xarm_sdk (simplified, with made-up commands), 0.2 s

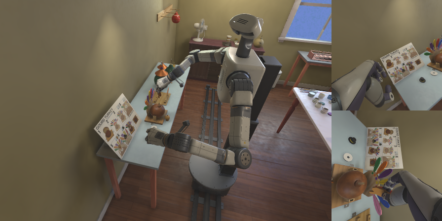R 551 -139 942, 36 -34 -87, 71 71 2, 0, tips 15 40 124, 23 56 125, 7 56 125, -10 43 56, -22 42 51. L 470 441 1026, 22 -41 -88, -91 25 -34, 13, tips 17 -27 106, 18 -66 108, 7 -44 74, -10 -41 66, -21 -39 60. Base. Camera 349 1047 1708, 9 -77 -63, -99 -15 4
right.set_servo_cartesian([551.0, -139.1, 941.8, 178.7, 29.7, 134.2])
right.set_gripper_position(2)
right.move_thumb(15.1, 40.5, 124.1)
right.move_index(23.4, 55.6, 125.1)
right.move_middle(6.9, 55.7, 124.9)
right.move_ring(-9.7, 42.6, 56.2)
right.move_little(-21.9, 41.8, 51.1)
left.set_servo_cartesian([470.4, 441.0, 1026.3, -159.1, -18.7, -112.2])
left.set_gripper_position(112)
left.move_thumb(17.3, -27.5, 106.4)
left.move_index(17.6, -66.3, 107.7)
left.move_middle(6.6, -43.9, 73.9)
left.move_ring(-9.6, -40.6, 66.1)
left.move_little(-21.1, -39.2, 59.9)
base.move(0.0, 0.0, 0.0)

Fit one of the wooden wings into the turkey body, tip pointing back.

right.set_servo_cartesian([558.5, -95.3, 956.8, 178.2, 29.4, 144.5])
right.set_gripper_position(0)
right.move_thumb(16.7, 55.9, 118.5)
right.move_index(21.8, 47.6, 122.1)
right.move_middle(6.0, 49.5, 122.0)
right.move_ring(-9.9, 42.0, 56.4)
right.move_little(-21.6, 41.8, 51.0)
left.set_servo_cartesian([470.4, 441.1, 1026.4, -159.0, -18.7, -112.2])
left.set_gripper_position(114)
left.move_thumb(17.3, -27.4, 106.3)
left.move_middle(6.6, -43.9, 74.0)
left.move_little(-21.8, -39.0, 59.2)
base.move(0.0, 0.1, 0.0)
